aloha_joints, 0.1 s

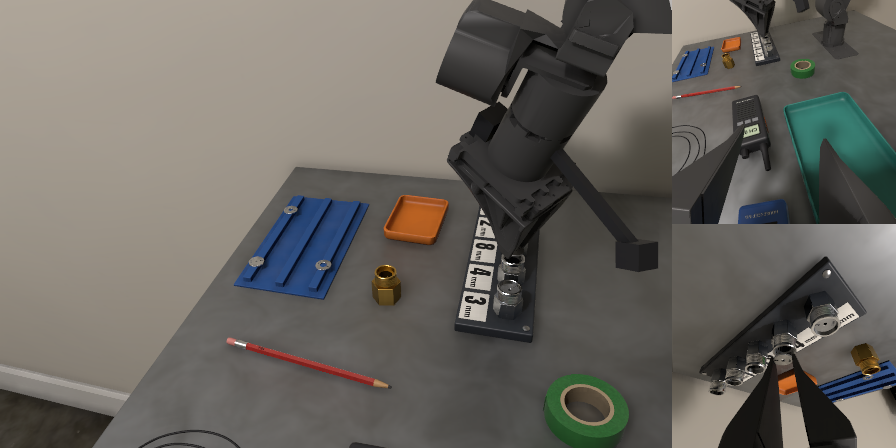R joints -3 -24 138 47 105 28, 265 -333 61, 31 -27 -91, 56 83 -5, 17. L joints 13 11 130 31 24 79, 289 70 107, -15 -90 -41, -91 29 -30, 75. Camera 264 156 427, 30 -76 -57, -95 -30 -9
[0.226, 0.186, 2.276, 0.547, 0.424, 1.384, 1.00, -0.050, -0.422, 2.402, 0.819, 1.826, 0.491, 0.23]

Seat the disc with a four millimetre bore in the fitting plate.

[0.226, 0.186, 2.276, 0.547, 0.424, 1.384, 1.00, -0.047, -0.417, 2.408, 0.806, 1.826, 0.491, 0.20]
